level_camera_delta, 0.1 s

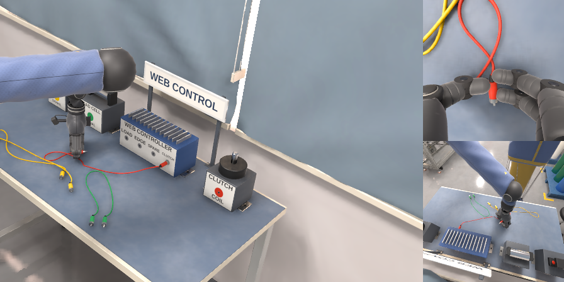R -353 1102 1589, 1 100 0, -21 0 98, 5, tips 0 -16 158, 15 7 161, -15 15 160. Camera 1925, 7 52 85, 99 -13 0

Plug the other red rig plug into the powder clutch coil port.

R501492499501500500495t500515491i500486492m500488494
